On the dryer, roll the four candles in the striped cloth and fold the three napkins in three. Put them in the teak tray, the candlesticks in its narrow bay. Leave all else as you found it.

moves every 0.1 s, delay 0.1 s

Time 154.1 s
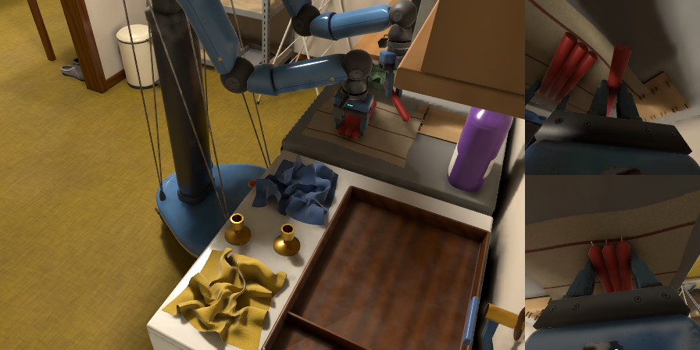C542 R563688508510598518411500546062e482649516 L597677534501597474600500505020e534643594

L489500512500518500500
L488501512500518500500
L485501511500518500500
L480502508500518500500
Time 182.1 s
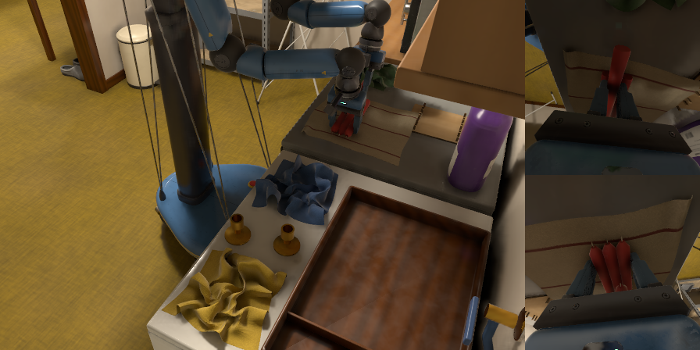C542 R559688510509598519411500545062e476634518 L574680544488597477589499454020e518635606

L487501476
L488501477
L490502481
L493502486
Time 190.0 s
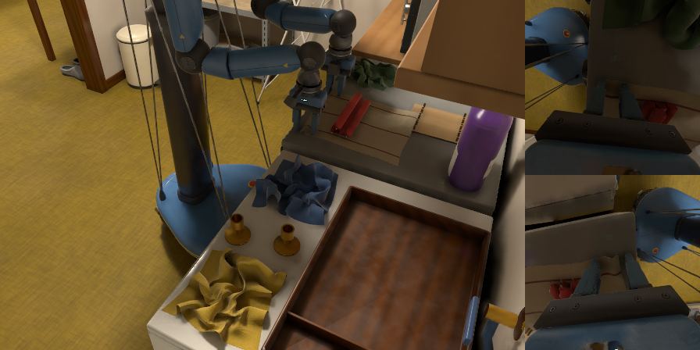C542 R530690508500600499411500546045e452639524 L558690559500600499589500454027e502638616

hold
R499501500500500500496
R500500500 L500500500500500500497
R500500500500500501497 L501500500
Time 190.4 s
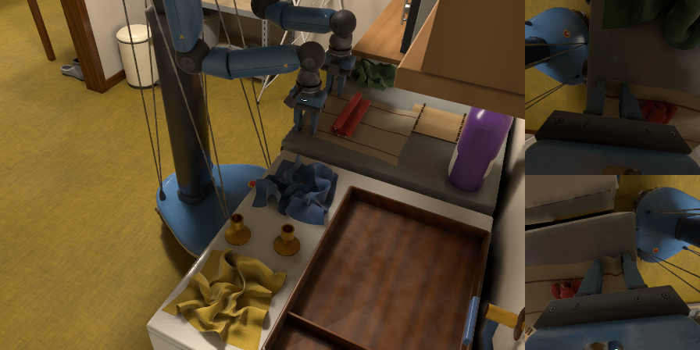C542 R530690508501600499411501546037e452639524 L558690559500600499589500454027e502638616

R501501499 L502500499
R502500499501500500497 L502500499500500500508
R502500499 L502501499500500500497
R502501499500500500497 L502500499
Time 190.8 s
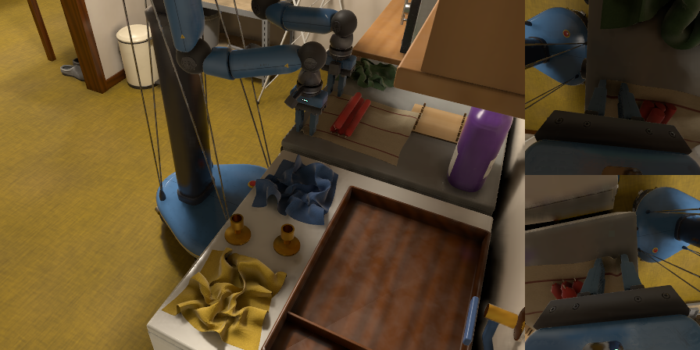C542 R531690508500600500411500546031e453639524 L559690559500600499589500454025e502638616

R502501499 L502500499
R502500499500500500497 L502501499
R502501499 L502501499500500500497
R502501499500500500497 L502500499
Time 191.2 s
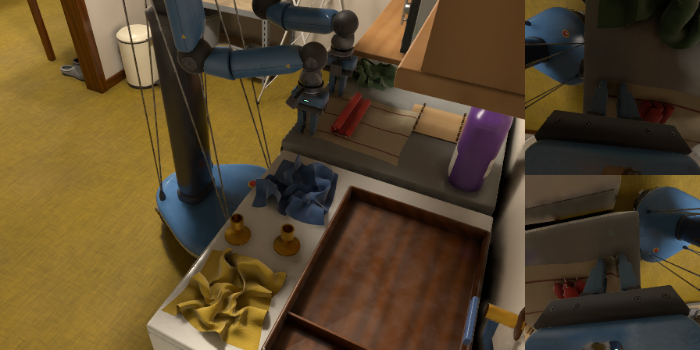C542 R532690507500600500411500546025e454638524 L559690559500600499589500454018e503638615

R502500499 L502500499500500500497
R502500499500500501497 L502501499
R502501499 L502500499500500500497
R502501499500500500497 L502500499
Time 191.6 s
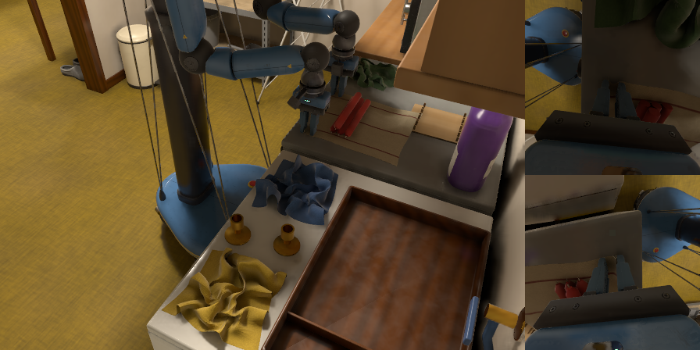C542 R532690507500600500411500546019e455638524 L560690558500600499589500454012e504638615

L502501499500500500497
R502501499500500500497 L502500499
L501500499500500500497
R501501499500500500497 L501501499
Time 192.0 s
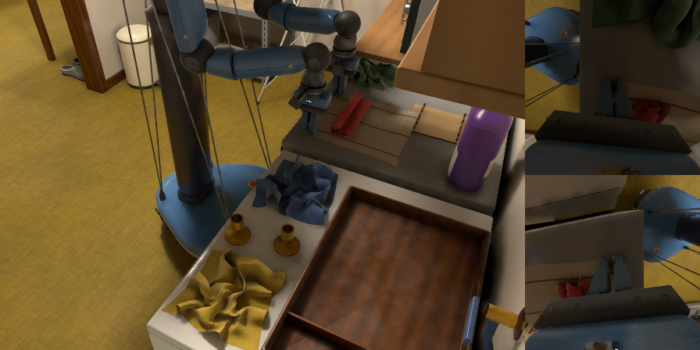C542 R533690506500600500411500546013e455638524 L561690558500600500589500454003e504638614

L501500499500500500497
R500501500500500500497
hold
R500501500500500500497
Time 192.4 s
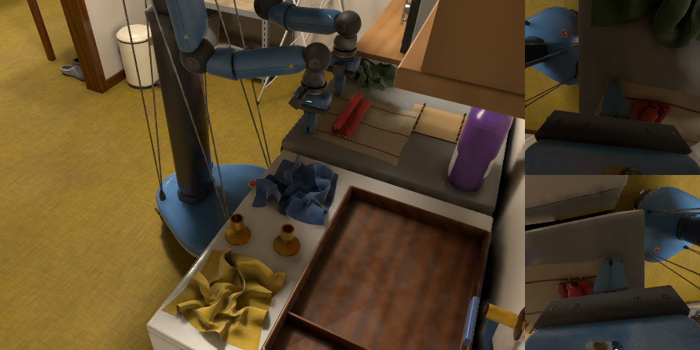C542 R533690506500600500411500546005e456638524 L561690558500600500589500454000e504638614

hold
hold
hold
L500498500500500500536
R500501499500500500508 L500495500
